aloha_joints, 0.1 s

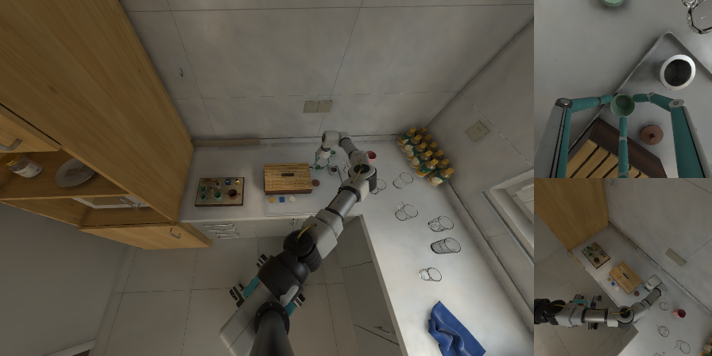R joints 58 95 -86 53 -69 68 -11, 289 -812 39, 0 0 -100, -82 57 0, 42, tips 0 -28 199, 24 14 199, -23 14 199. Torso joints 364. Base. Head -46 59. Camera 48 -63 1074, 36 -36 -86, -72 -70 0
[1.021, 1.660, -1.506, 0.926, -1.211, 1.191, -0.191, 0.24, 0.000, -0.028, 0.199, 0.024, 0.014, 0.199, -0.023, 0.014, 0.199, 0.364, 0.000, 0.000, 0.000, -0.799, 1.026]

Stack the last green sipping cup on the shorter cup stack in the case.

[1.050, 1.697, -1.422, 0.962, -1.287, 1.280, -0.157, 0.16, 0.000, -0.018, 0.196, 0.010, 0.006, 0.195, -0.009, 0.005, 0.195, 0.364, 0.000, 0.000, 0.000, -0.798, 1.026]
